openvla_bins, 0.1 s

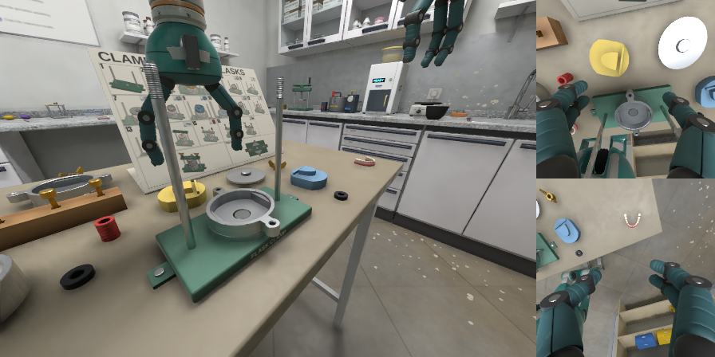R 297 -237 343, 0 91 42, 89 -18 41, 67, tips 0 -43 145, 12 41 147, -12 41 147. L -107 -50 280, 0 91 41, 84 -22 49, 104, tips 0 62 145, 12 -60 147, -12 -60 147. Base. Head -32 24. Camera 176, 0 -91 -41

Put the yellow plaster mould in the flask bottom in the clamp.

128 128 128 128 128 128 137 128 128 128 128 128 128 128 128 128 119 129 131 129 158 141 212 128 128 128 128 128 128 128 128 128 128 128 128 128 128
